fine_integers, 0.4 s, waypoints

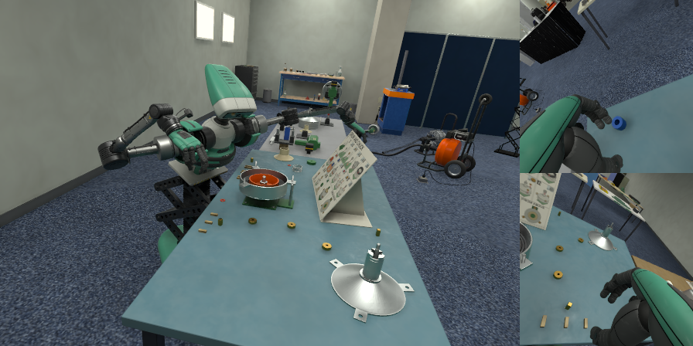R 402 -426 208, 16 9 -98, 99 0 16, 44, tips 15 17 125, 24 76 125, 6 77 125, -10 40 66, -21 39 60. L 650 514 157, -2 -1 -100, -76 -64 2, 48, tips 15 -16 124, 23 -78 125, 6 -79 126, -10 -40 66, -21 -39 60. Base. Camera 1116 -1122 598, -51 78 -37, 82 57 8
40181,-42552,20825,21642,21895,2679,4414,1523,1725,12450,2380,7621,12531,590,7657,12530,-984,4034,6573,-2090,3931,5952,64955,51448,15746,28307,-13165,-204,4815,1505,-1551,12420,2321,-7846,12529,628,-7886,12562,-984,-4000,6647,-2147,-3908,5987,0,0,0

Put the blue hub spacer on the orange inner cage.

40166,-42590,20791,21649,21904,2672,4388,1482,1694,12367,2440,7648,12514,587,7661,12526,-986,4032,6577,-2142,3940,5893,69110,57799,10426,29738,-10104,-145,4839,1525,-1503,12403,2325,-7840,12531,626,-7880,12566,-996,-4002,6632,-2077,-3914,5967,-3,-6,-1
